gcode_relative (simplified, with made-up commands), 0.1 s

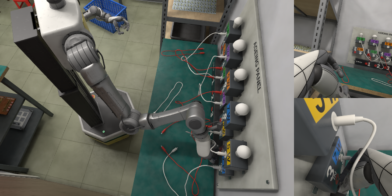R 480 -768 1000, 64 -25 -73, -59 -76 -25, 0, tips 20 51 119, 19 61 123, 7 48 68, -11 47 60. L 360 186 940, 17 -84 -52, -90 8 -42, 11, tips 17 -32 122, 18 -70 124, 7 -47 80, -11 -44 71. Base. Camera 142 -787 1868, 15 42 -90, 92 -38 -2

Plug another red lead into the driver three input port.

T1 G91 G1 X1.1 Y-1.2 Z-0.2
T1 M100 (thumb) -4.2 -31.5 20.9
T1 M100 (index) -8.1 30.1 26.2
T1 M100 (middle) -1.0 -1.1 11.4
T1 M100 (ring) 0.0 -4.0 11.1
T2 G91 G1 X0.0 Y0.0 Z0.0 A0.0 B0.0 C0.0 S11.1
